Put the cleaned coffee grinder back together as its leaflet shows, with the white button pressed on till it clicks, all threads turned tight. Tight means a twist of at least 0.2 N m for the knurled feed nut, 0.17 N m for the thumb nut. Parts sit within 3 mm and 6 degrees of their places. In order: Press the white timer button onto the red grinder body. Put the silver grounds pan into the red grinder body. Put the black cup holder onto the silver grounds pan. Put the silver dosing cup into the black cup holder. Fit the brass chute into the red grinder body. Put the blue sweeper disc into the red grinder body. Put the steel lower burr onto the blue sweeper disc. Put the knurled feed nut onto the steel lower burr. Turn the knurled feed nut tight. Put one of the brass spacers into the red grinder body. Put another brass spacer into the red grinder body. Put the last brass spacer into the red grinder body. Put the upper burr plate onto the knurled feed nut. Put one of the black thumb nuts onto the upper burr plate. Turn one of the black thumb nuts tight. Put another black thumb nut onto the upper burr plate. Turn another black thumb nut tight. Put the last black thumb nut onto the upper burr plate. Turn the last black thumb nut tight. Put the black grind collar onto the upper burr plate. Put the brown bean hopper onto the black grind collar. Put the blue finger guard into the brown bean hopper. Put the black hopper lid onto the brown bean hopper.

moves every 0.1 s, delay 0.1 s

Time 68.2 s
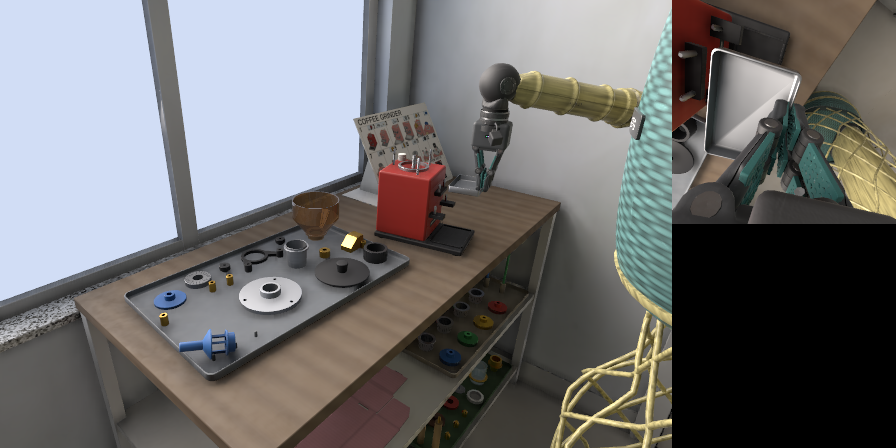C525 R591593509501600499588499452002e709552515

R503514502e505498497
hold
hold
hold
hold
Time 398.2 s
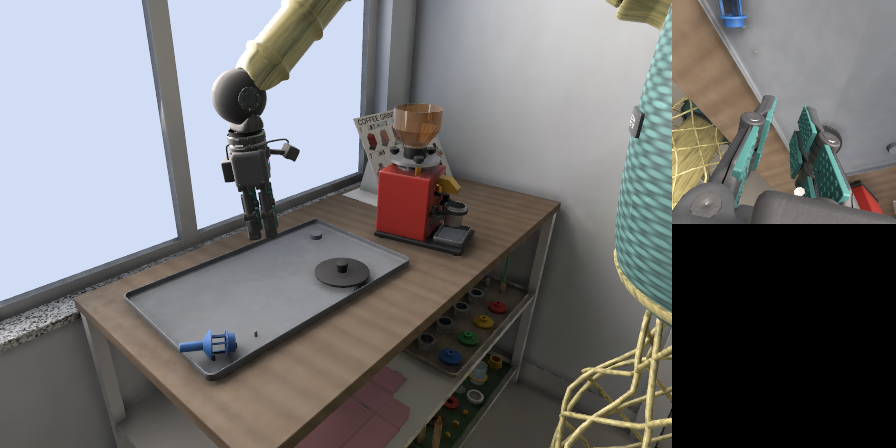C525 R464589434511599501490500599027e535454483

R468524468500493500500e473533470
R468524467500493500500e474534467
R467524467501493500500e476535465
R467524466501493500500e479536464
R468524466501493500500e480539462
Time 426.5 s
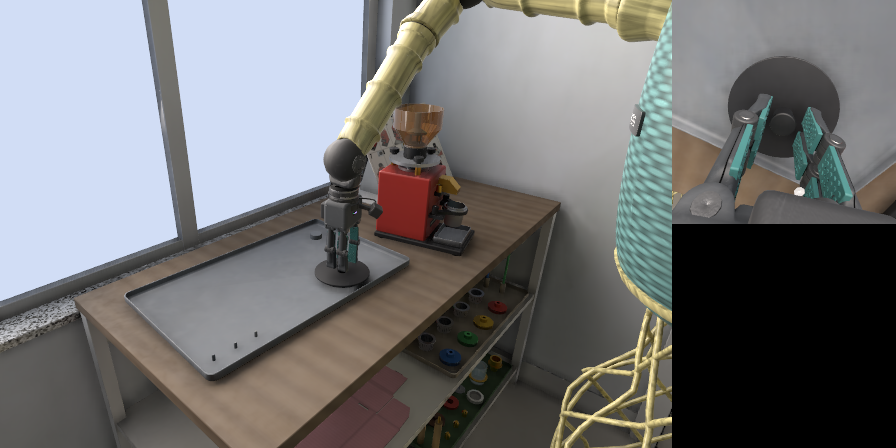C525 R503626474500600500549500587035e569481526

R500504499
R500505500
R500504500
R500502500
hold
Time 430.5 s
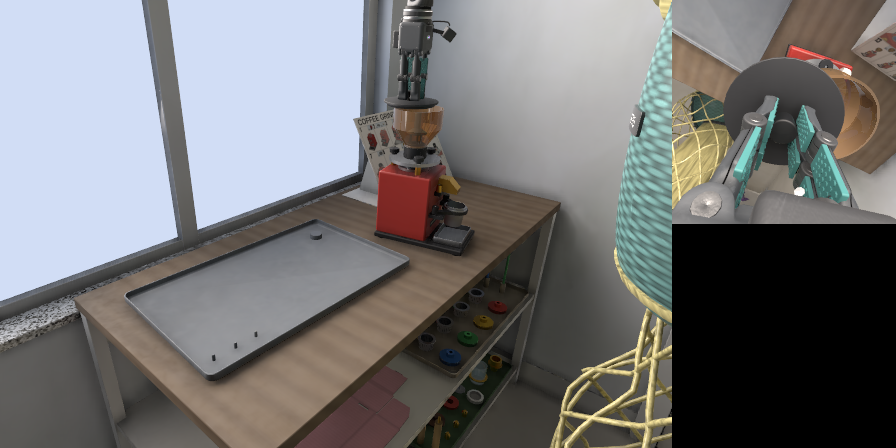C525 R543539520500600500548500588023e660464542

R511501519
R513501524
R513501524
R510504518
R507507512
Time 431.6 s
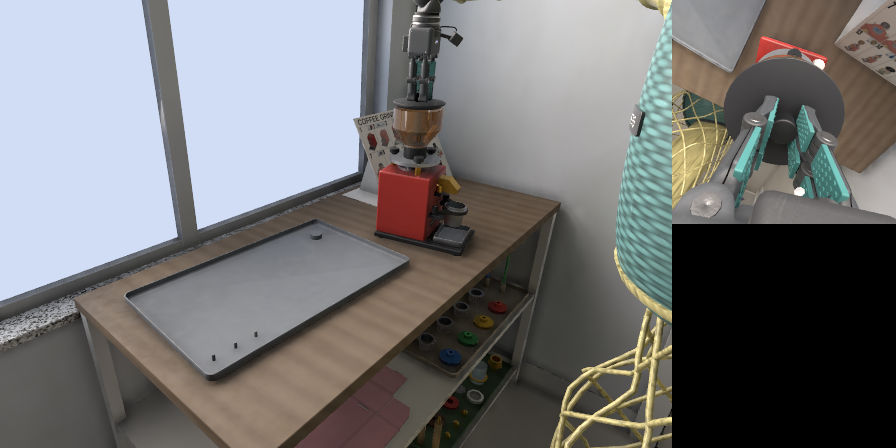C525 R550542534500600500548500588023e670474543

R499499499
R499499498
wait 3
R500499499
hold
R500500499
R500502499
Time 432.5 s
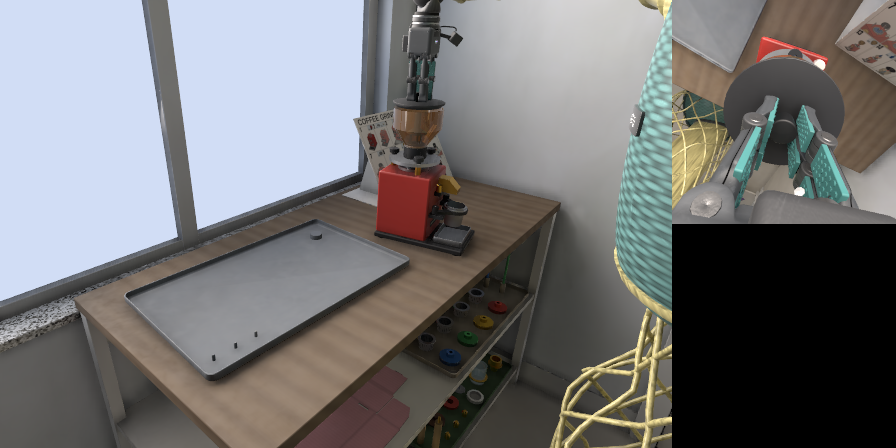C525 R550542533500600500548500588023e670473543

R500505499
R500505499
R500505499
R500505499
R500504499
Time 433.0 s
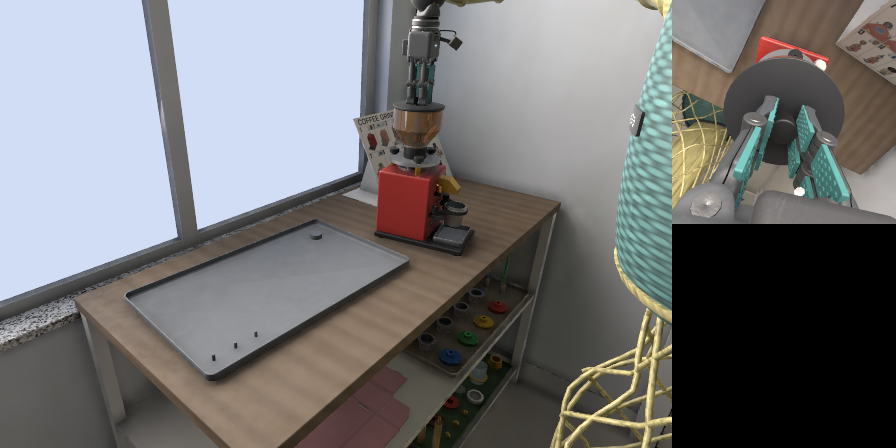C525 R550545533500600500548500588023e670474543

hold
R500499499
hold
hold
hold
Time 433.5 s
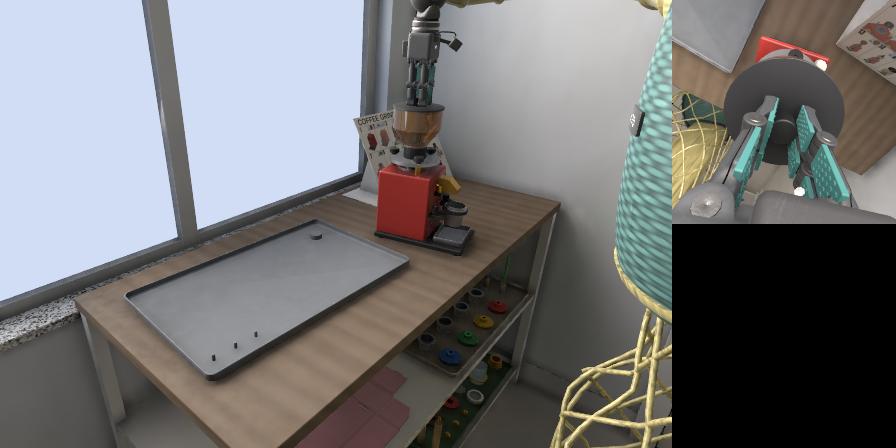C525 R550545533500600500548500588023e670474543

hold
hold
R499500499500500500510
hold
hold
hold
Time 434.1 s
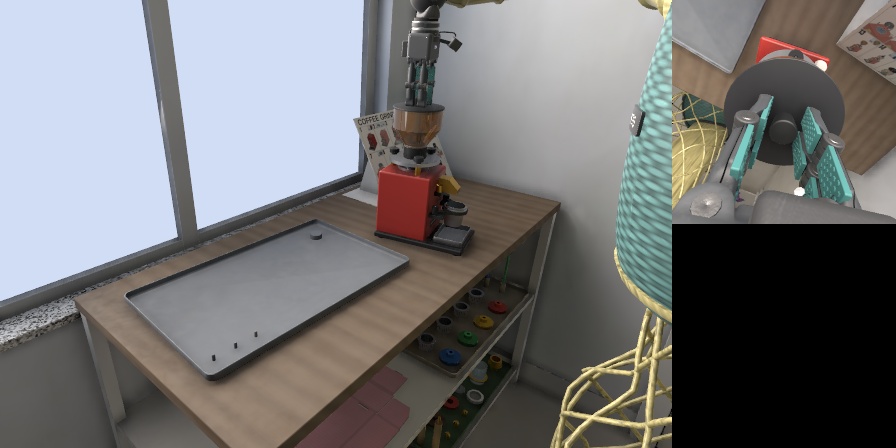C525 R550545533500600500548500588033e669474543

R500493499
R500482499
R508475492
R521475480
R532478471e527537498
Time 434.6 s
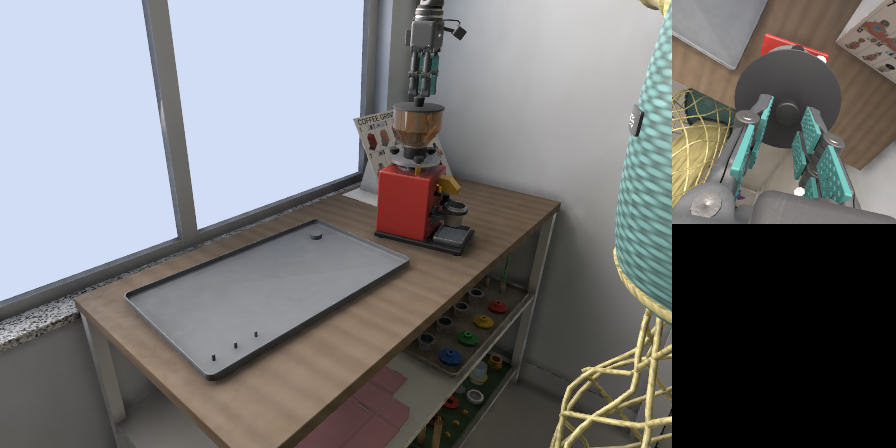C525 R553537531500600500548500588033e672474542

R537482468e527548498
R537486467e525545496
R536487466
R532488469
R526490476
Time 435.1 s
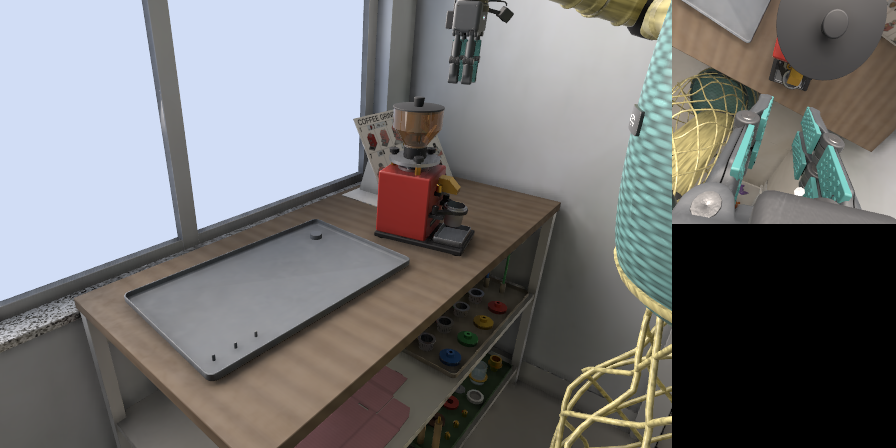C525 R572528514499600500548500588033e686496540

R516495485
R506498494
R501500498
hold
hold
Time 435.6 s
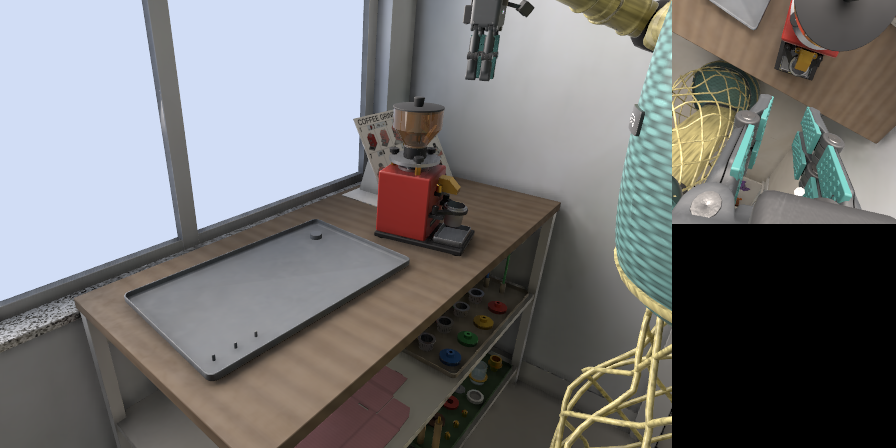C525 R578526508500600500548500588033e690503539

hold
hold
hold
hold
R500499499
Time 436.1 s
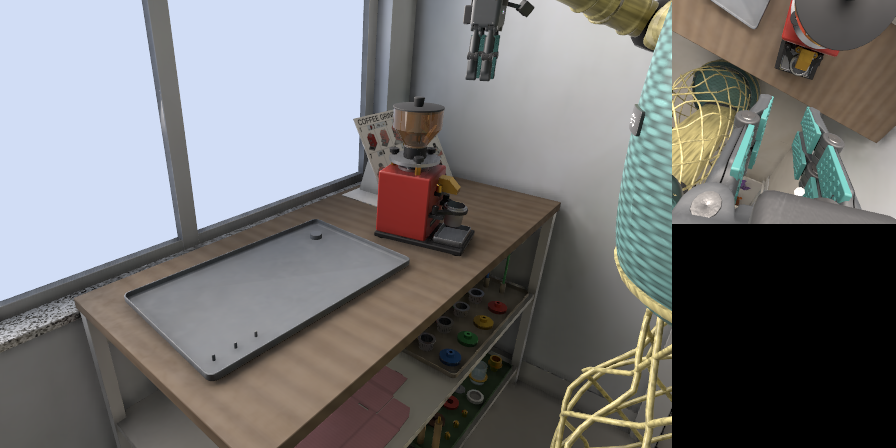C525 R578526508500600500548500588033e690503539

hold
hold
hold
hold
hold
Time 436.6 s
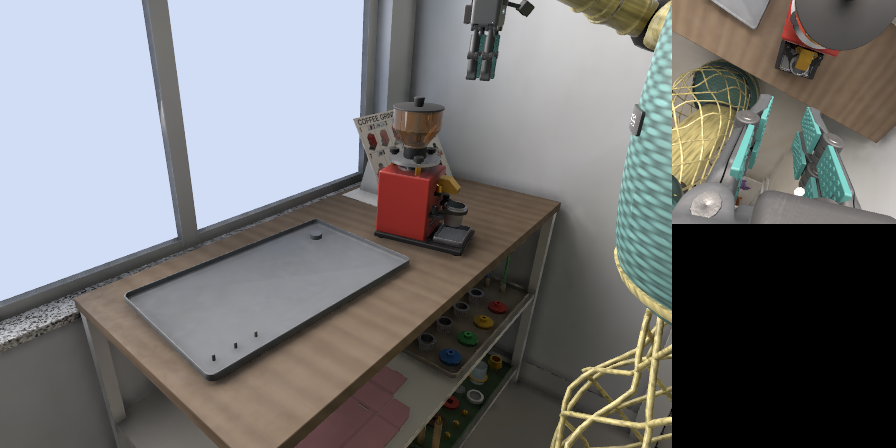C525 R578526508500600500548500588033e689503539

done
